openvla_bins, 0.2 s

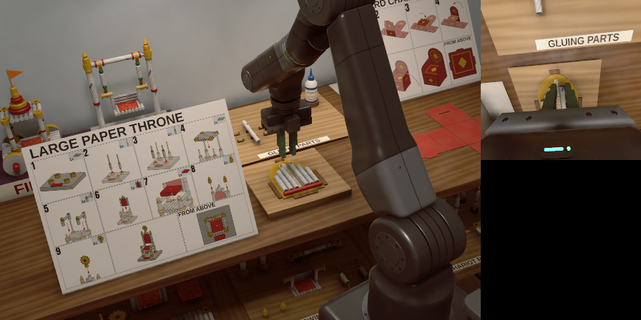R 115 -22 1406, 8 82 56, 94 -25 24, 16. Base. Camera 1628, -8 -82 -56

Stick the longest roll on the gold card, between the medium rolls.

114 109 148 128 128 128 37 128 128 128
